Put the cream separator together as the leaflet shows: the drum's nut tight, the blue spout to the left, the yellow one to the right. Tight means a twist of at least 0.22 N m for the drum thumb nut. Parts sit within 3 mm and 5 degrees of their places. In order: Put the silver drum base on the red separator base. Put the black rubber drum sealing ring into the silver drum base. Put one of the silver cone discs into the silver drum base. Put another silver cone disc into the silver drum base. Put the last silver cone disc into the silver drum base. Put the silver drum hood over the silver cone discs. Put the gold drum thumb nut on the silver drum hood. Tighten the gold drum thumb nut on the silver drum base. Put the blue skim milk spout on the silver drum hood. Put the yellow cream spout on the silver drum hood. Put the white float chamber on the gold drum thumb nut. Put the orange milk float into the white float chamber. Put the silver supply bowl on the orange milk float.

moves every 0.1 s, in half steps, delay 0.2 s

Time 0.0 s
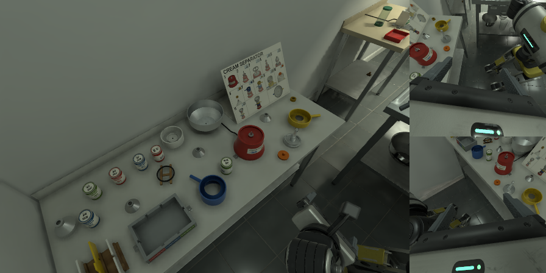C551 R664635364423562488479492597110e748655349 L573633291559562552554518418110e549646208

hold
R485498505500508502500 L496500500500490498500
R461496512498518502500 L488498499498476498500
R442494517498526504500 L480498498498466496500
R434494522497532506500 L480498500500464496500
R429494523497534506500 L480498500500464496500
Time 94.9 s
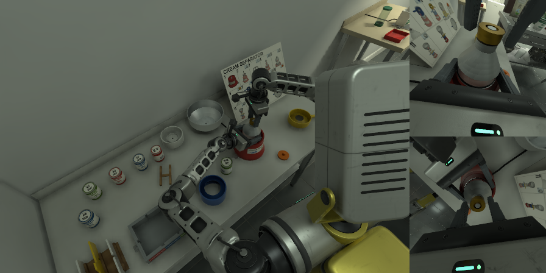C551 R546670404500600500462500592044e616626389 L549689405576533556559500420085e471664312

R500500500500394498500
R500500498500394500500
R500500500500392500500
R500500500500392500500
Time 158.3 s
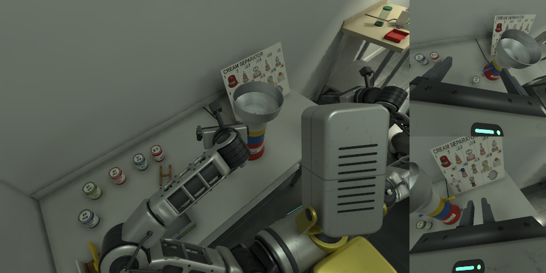C551 R613642407463557573589500545018e687655346 L508623357490557581599500512110e460612269

hold
hold
hold
hold
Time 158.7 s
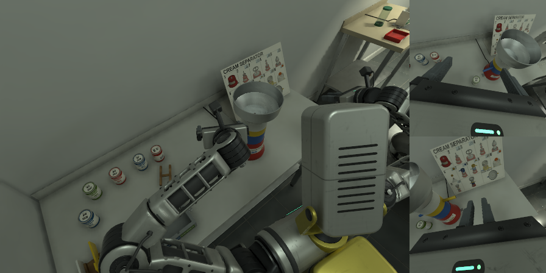C551 R613642407463557573589500545018e687655346 L508623357490557581599500512110e460612269

done
